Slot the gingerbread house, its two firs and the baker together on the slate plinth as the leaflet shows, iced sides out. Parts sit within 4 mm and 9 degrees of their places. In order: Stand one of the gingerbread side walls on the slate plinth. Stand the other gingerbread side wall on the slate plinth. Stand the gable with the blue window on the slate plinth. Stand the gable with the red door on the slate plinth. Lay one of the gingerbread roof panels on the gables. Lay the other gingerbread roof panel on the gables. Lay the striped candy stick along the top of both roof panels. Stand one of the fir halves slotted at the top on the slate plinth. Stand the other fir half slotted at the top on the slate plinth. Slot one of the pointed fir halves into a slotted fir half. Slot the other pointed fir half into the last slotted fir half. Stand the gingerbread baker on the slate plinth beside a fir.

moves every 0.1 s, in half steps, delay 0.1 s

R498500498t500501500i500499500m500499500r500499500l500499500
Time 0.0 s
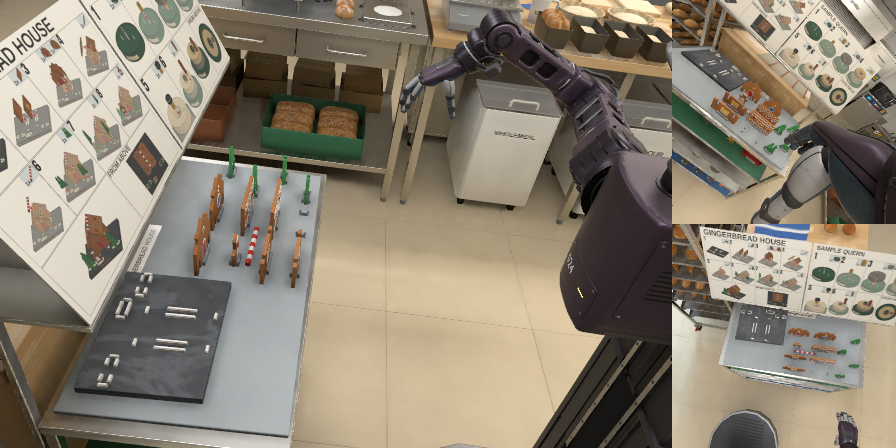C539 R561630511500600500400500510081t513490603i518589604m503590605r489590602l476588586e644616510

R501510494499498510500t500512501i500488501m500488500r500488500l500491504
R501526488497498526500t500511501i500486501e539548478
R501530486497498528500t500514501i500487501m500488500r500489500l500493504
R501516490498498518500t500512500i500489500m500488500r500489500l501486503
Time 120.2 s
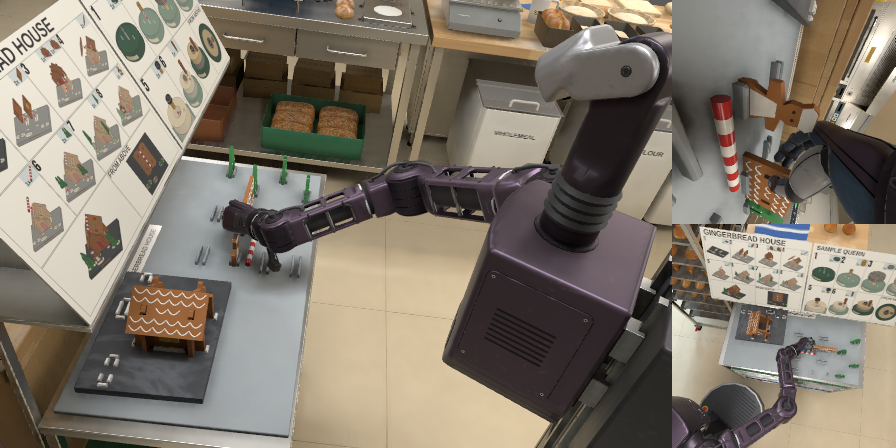C539 R469696491504550587400499505017t513524604i520554605m505554605r492534556l482533550e551644460

hold
Rt500505500i500495500m500495500
Rt500506500
Rt500506500i500495500m500495500
Rt500505500i500494500m500495500
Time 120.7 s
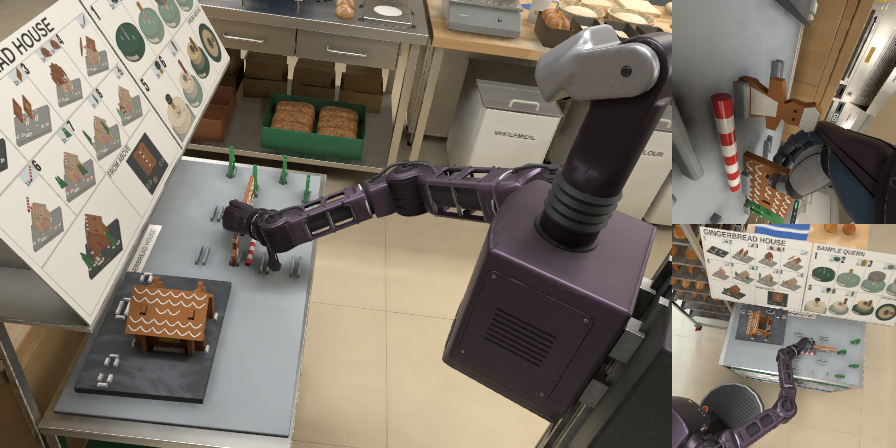C539 R469696491504550587400499505008t513529605i520550605m505550605r492534556l482533550e551644460

Rt500505500i500495500m500495500
Rt500501500i500497500m500494500
Rt501508497i499497498m500497498r500500499
R500500500t502516494i498494497m500495496r500500498l500500498
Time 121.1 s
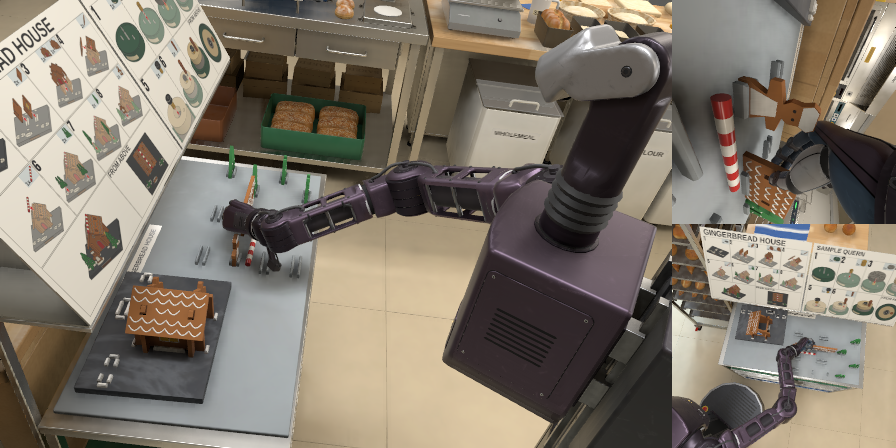C539 R469696491504550587400499505005t513529605i520547606m505546606r492534555l482533550e551643460

Rt502523490i498491496m499493495
Rt502520491r500500497l501500498
Rt502519492i498490496m499491495l501500498
Rr500500498
R502490498r500500498l500500498
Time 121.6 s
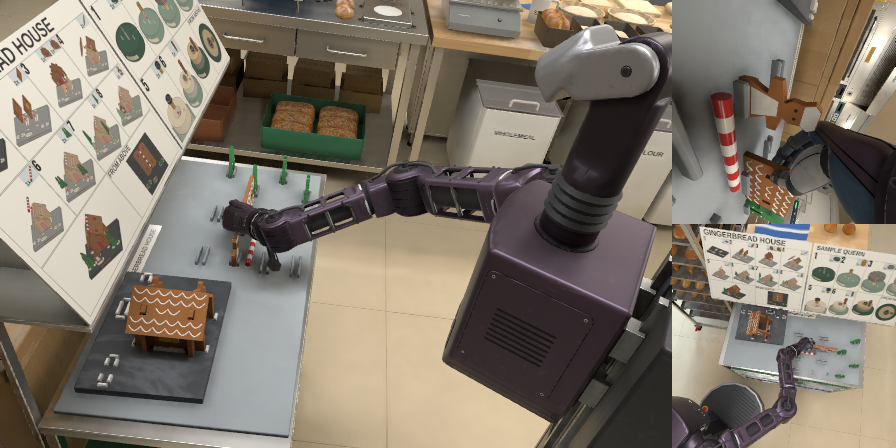C539 R469696491504550587400499505003t512532604i520547605m505547605r492534552l483533547e551644460

R502480496
R500470498m500491496r500500498l500500498
R500466496
R500470498r500500498l500501498e501480512
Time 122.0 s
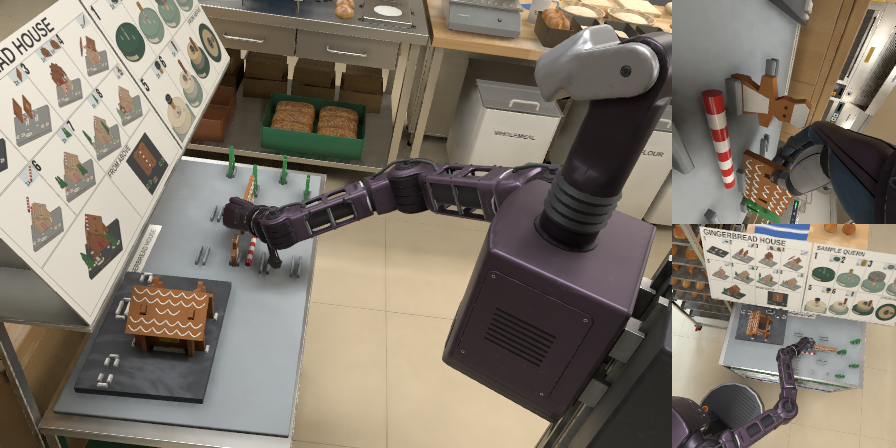C539 R469693491504550586400499505003t513532604i520547605m506547605r492533550l482533545e552642462

R500480498
hold
Rr500501499l500501499
hold
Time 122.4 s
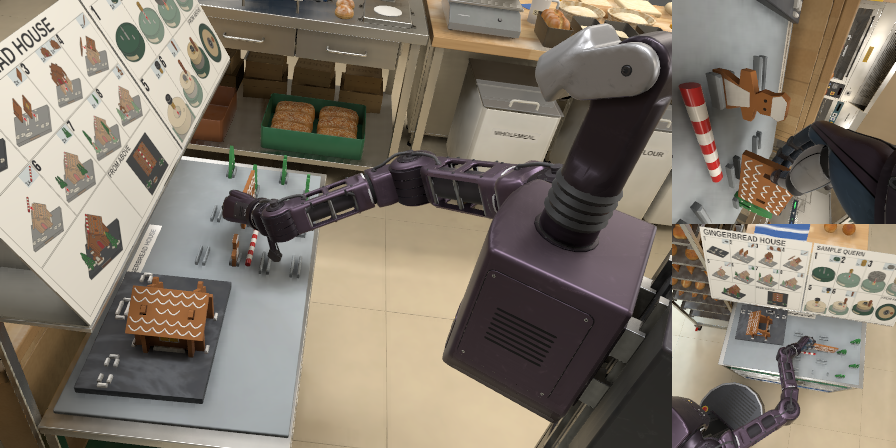C539 R469690491504550586400499505003t513532604i520547605m506548606r492533549l482534544e552640463

R499496494502498498500
R492482479511488495500
R484468464517474494500m498490494r499501499
R479458451521466492500
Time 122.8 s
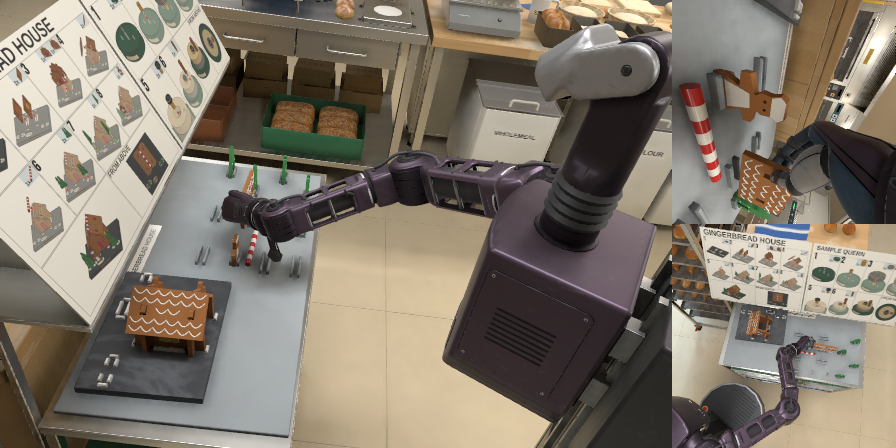C539 R468688490501547588400501500003t513532604i520547605m506548606r492534548l482535543e552639464

R479460448519462490500
R480462446519462490500
R482466446519462488500
R488472446517462488500
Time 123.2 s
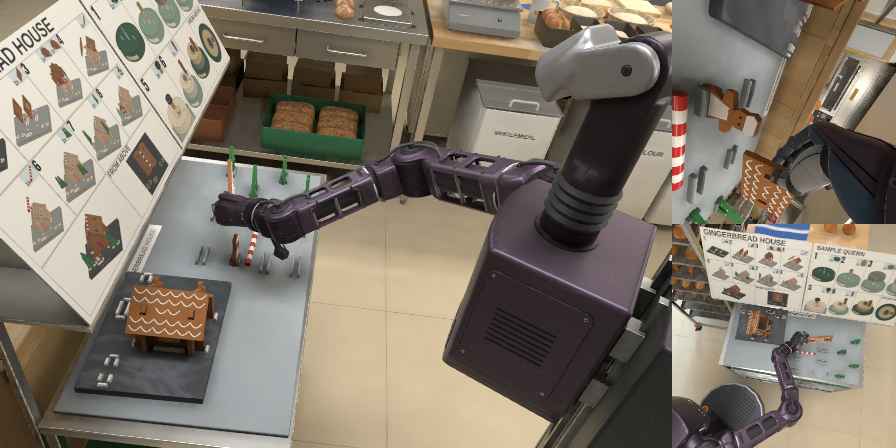C539 R464680480481536591403509476003t512532604i520547605m505547605r491535547l482535543e553635466

R492474445517462488500
R494478443515462488500e502470514
R498482443516462486500
R502486444518462484500
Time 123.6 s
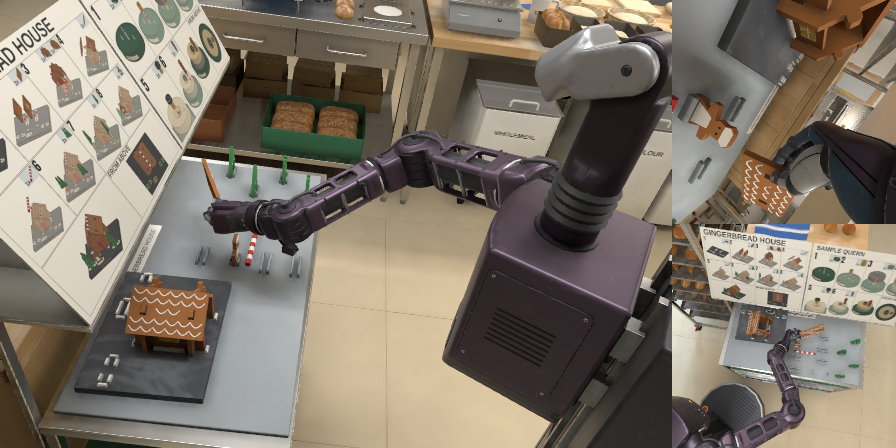C539 R461675470461528588413521455003t512532604i520547605m505547605r491535547l482535543e554630469

R506490444518462484500
R508494445516464486500
R508496445516464486500
R510498445516464484500
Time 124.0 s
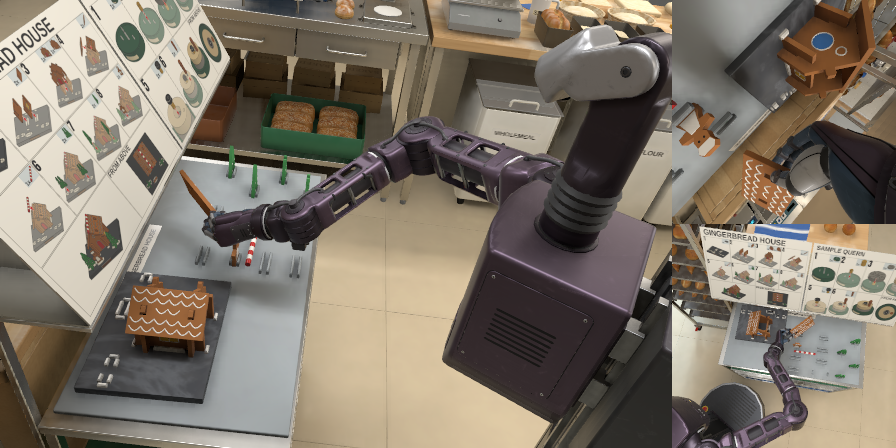C539 R461674460445524580428533440003t512532604i520547605m505547605r491535547l482535543e554626470

R512500447516464484500
R514500447516464484500e492464503
R514502447516462484500e488462501
R514502445516462484500e484458498
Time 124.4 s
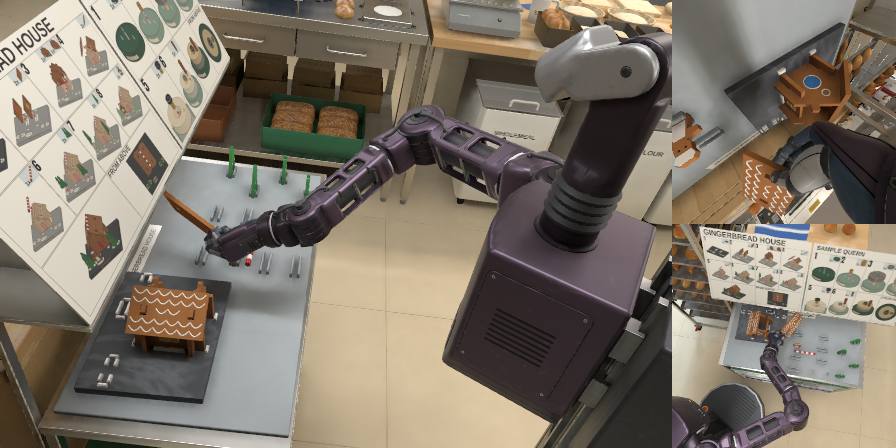C539 R463674449428523565451549428003t512532604i520547605m505547605r491535547l482535543e552619471

R514506445518464484500
R514506445518464482500m500491495r500501500
R512508447518466482500
R506508444518466482500
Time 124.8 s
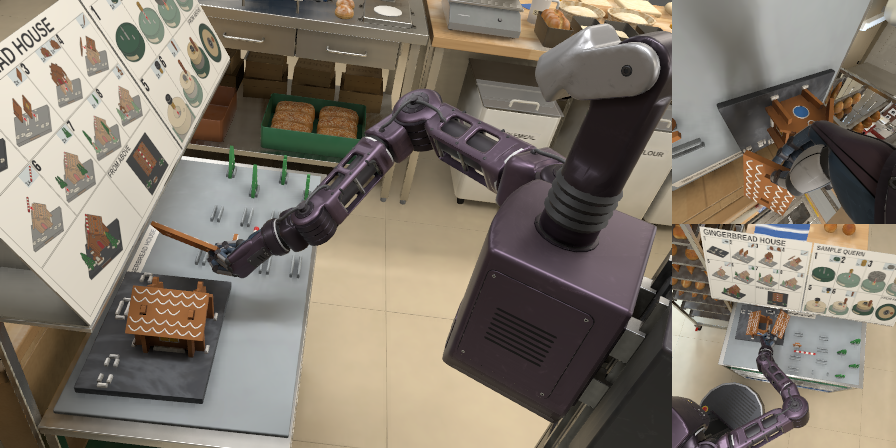C539 R465675438417526549475562425003t512532604i520547605m505547605r491535547l482535543e548611469

R502510446520466484500
R495508455517474488500
R491508469513482491500
R494504481507490495500
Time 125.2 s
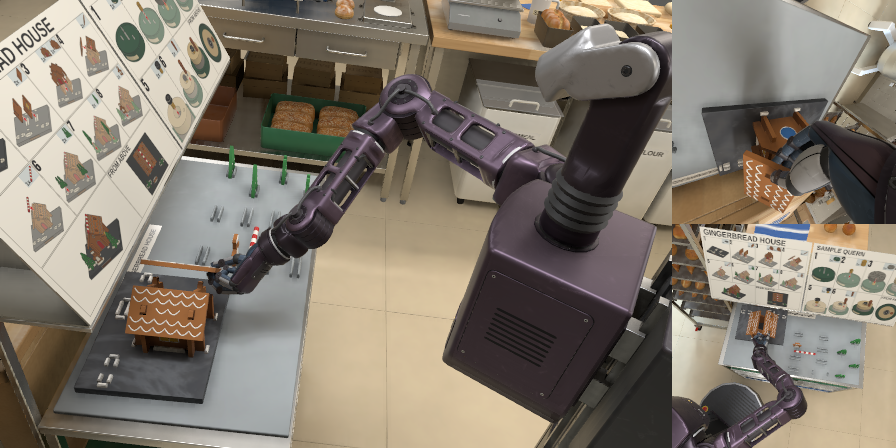C539 R465677429411529535496572430003t512532604i520547605m505547605r491536547l482535543e540605464

R497502490
hold
hold
hold
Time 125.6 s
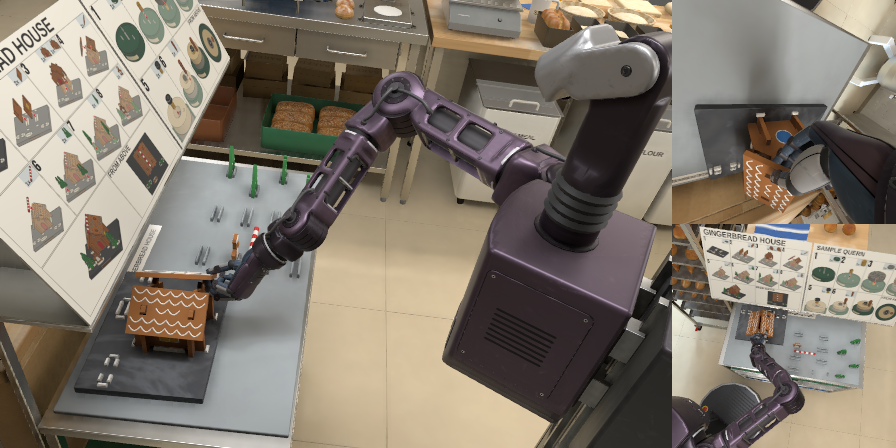C539 R464678427410530533500573432003t512532604i520547605m505547605r491536547l482535543e539604463

R500494500
R502492504502502500500
R500496500506508503500
R501506494508514503500
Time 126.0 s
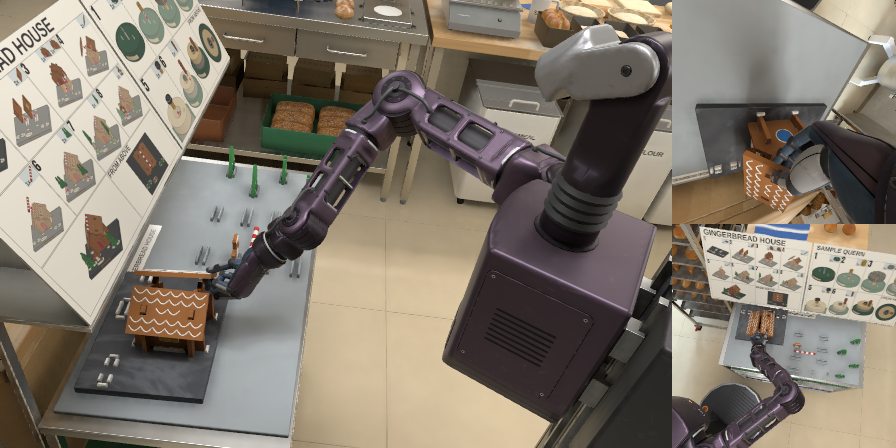C539 R464677428410530533499573432003t512532604i520547605m505547605r491536547l482535543e539603463

R499508490508512503500
hold
hold
R502500496500502500500
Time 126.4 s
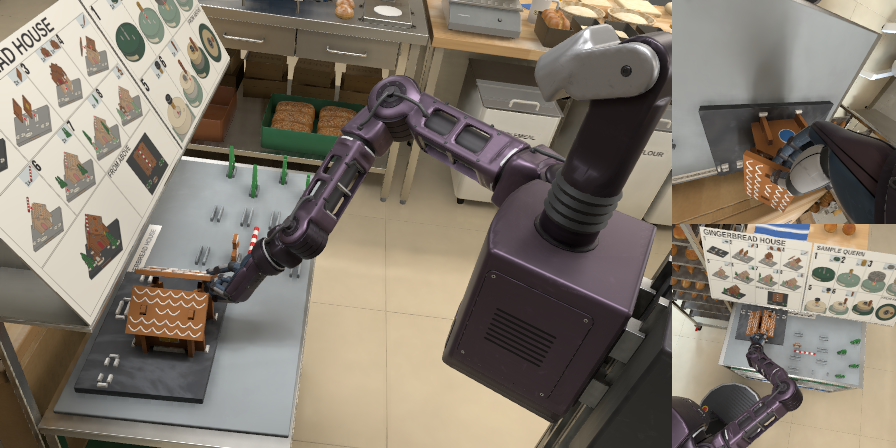C539 R464678427412527540494576435003t512532604i520547605m505547605r491536547l482535543e537605461

hold
hold
R500498498
R500500496
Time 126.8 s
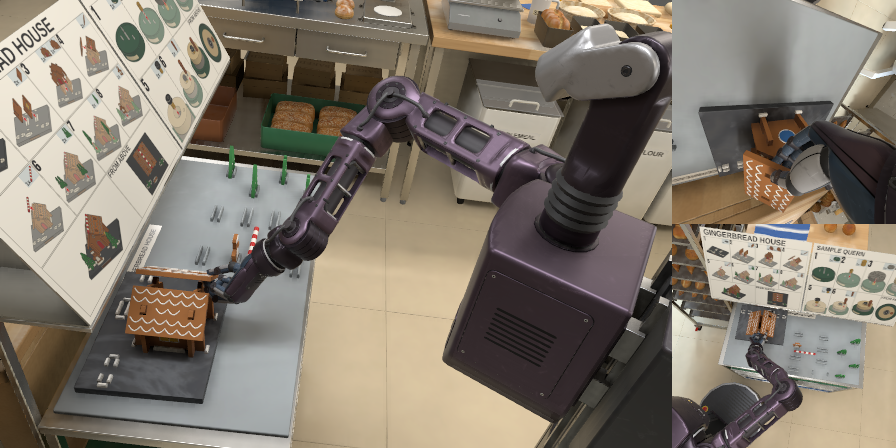C539 R464678427413527541493576435003t512532604i520547605m505547605r491536547l482535543e537605461

R501504494
R501508490
R501508488
R501508488
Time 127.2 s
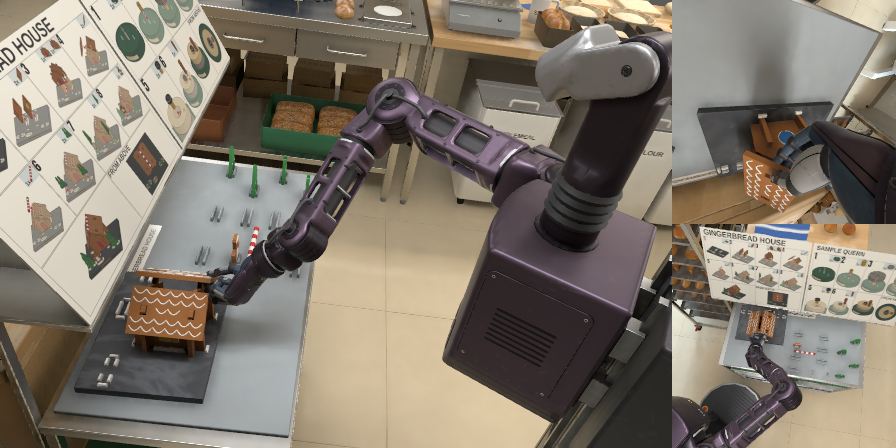C539 R464680426413527541493576435003t512532604i520547605m505547605r491536547l482535543e537607460

R501506490
R501504492
hold
hold
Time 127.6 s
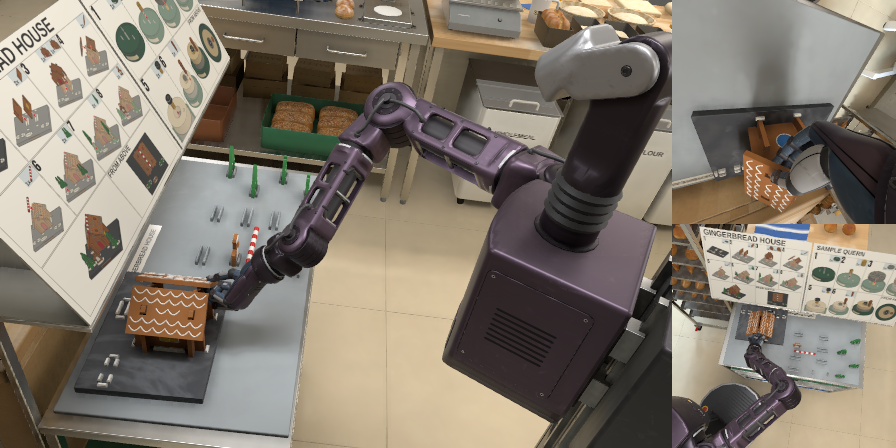C539 R464681425413527541493576435003t512532604i520547605m505547605r491536547l482535543e536608460

hold
R500502496502500502500
R499504494
R499506492
R499504492
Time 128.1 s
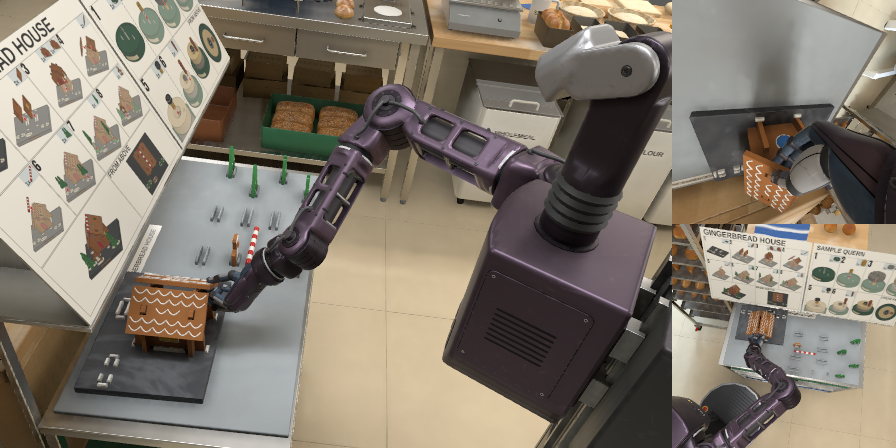C539 R464681425413526541493576435003t512532604i520547605m505547605r491536547l482535543e536609460

hold
hold
hold
hold
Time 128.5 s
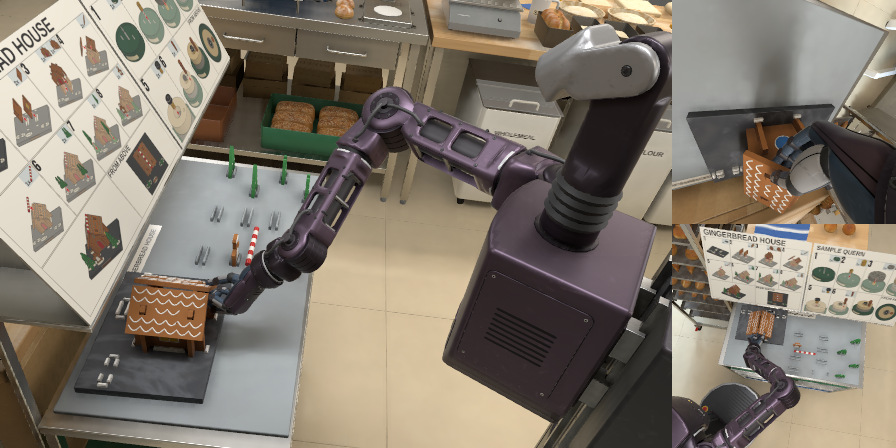C539 R464682424413526541492576436003t512532604i520547605m505547605r491536547l482535543e536610459

hold
R500500496
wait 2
R500500496t501510496i499495498m500496498
Rt500501500i500499500m500499500
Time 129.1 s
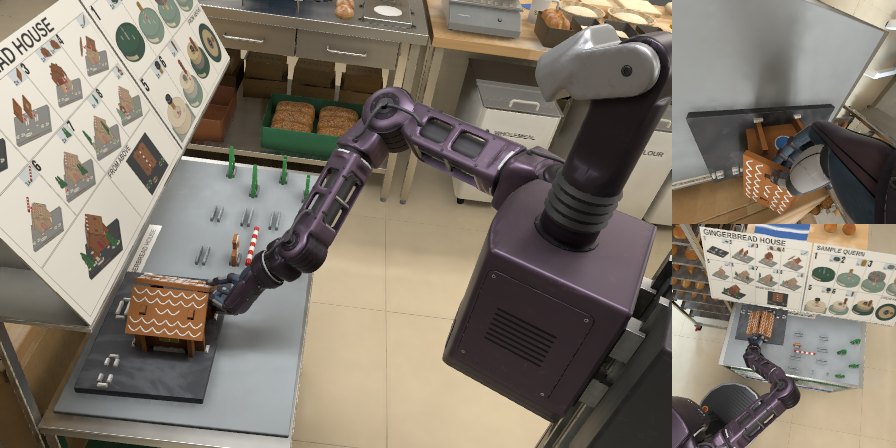C539 R464682424413526541492576436003t512532604i520547605m505547605r491536547l482535543e536610459

Rt500498500i500502500m500502500
R500500496t500497500i500505500m500505500
Rt500495500i500508500m500507500r500500501l500500501
Rt500495499r500499504l500499503
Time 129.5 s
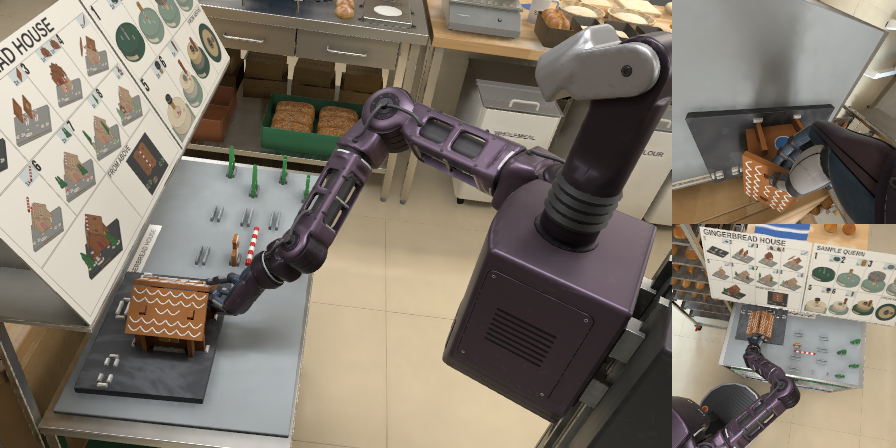C539 R464682424413526541493576436009t512528605i520549605m505550605r491536547l482535543e535610459

Ri500504500r500499503
Rt500498500r500499505l501499504
R509496495r500499504l500500503
R521492488r500499504
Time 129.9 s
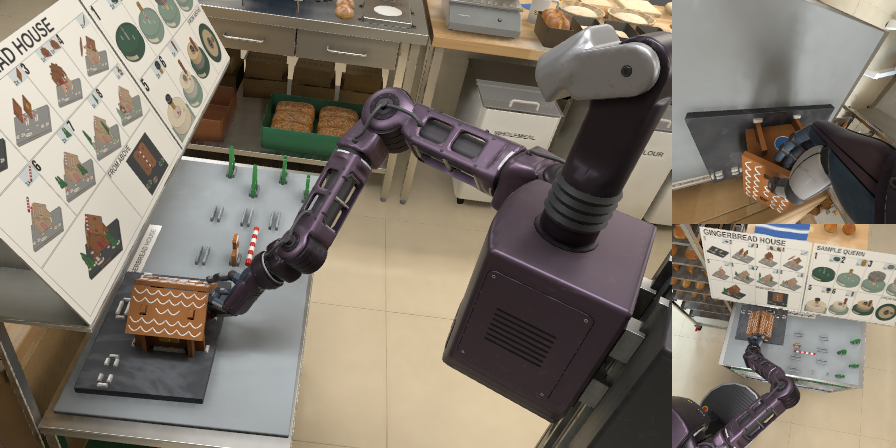C539 R464682424413526541493576436018t512524604i520555605m505554605r491535551l482534546e535610459

R534492486496500504500t501501500
R541496488489498509500l500500501
R543506497481494512500t500494500i500507500m500507500r500500501
R542516506474490513500t500493500e571550548
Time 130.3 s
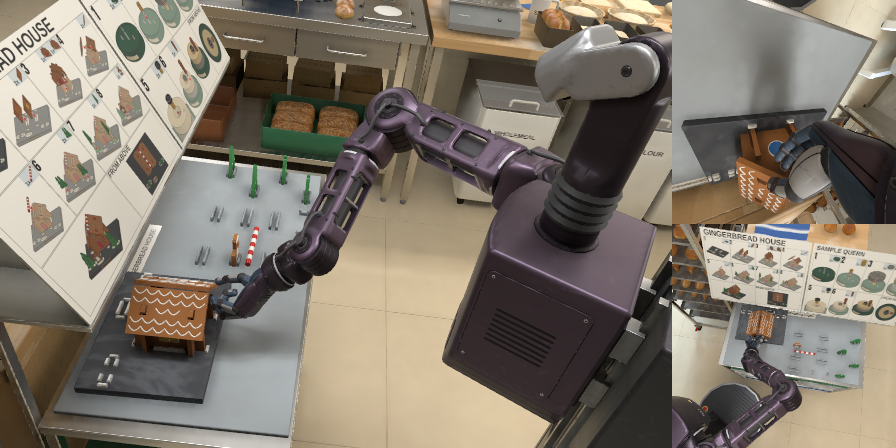C539 R470681422412525539491573432018t513524604i520555605m505555605r491534555l481534549e542613464

R541524514471488511500e581552547
R542528519469486509500e590552544
R544530523468484503500
R546530525468482497500
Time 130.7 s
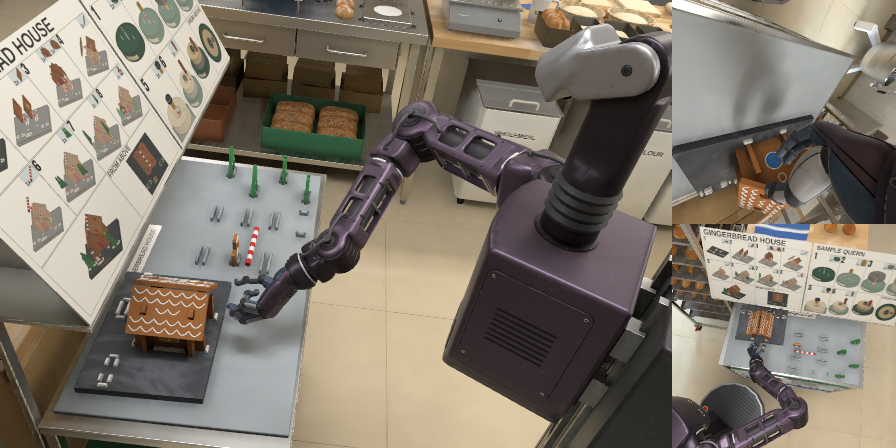C539 R477685424408525529491559420032t512517604i520562605m505561605r491534556l481534549e553621471

R536522522476484495500
R521512512488490497500
R506504501496496500500
hold
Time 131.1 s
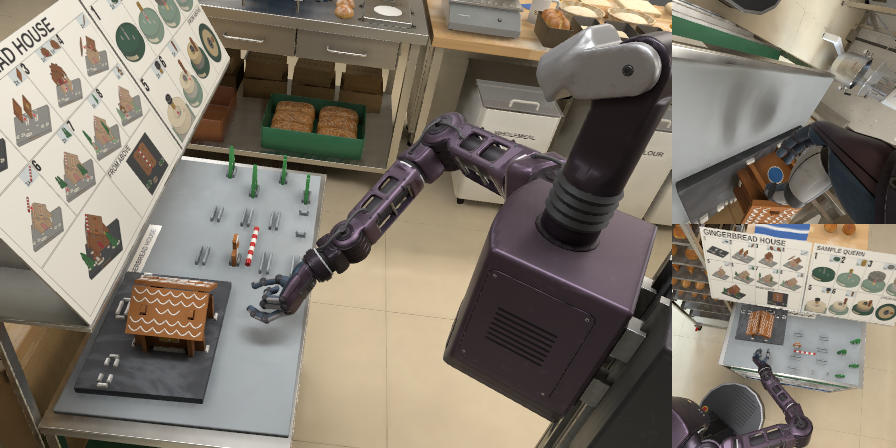C539 R484690428406531515501546411032t512517604i520562605m505562605r491534556l481534549e567627475

hold
hold
hold
R498498500
hold
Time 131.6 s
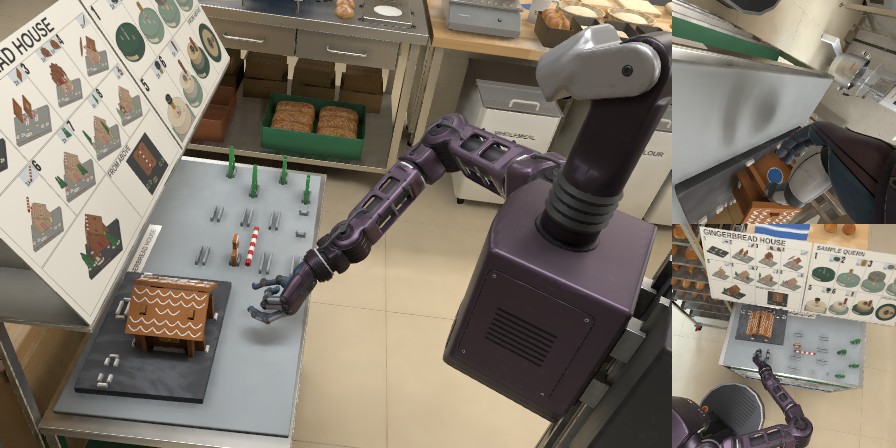C539 R484690428406531515501545411032t512517604i520562605m505562605r491534556l481534549e567627475

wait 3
Rt500497501i499504501m500497498
Rt500489502i498513502m499486489
Rt500480500i496520500m499476473
Rt500477498i494522498m500480465
